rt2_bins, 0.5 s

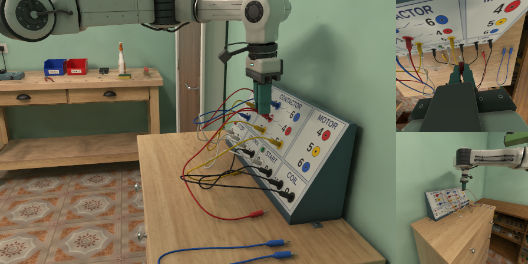R 866 -108 231, 8 0 -100, 3 -100 0, 11. Base. Camera 544 -862 451, 20 92 -33, 98 -21 1

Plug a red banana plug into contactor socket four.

0 161 146 97 128 138 123 254 128 128 128
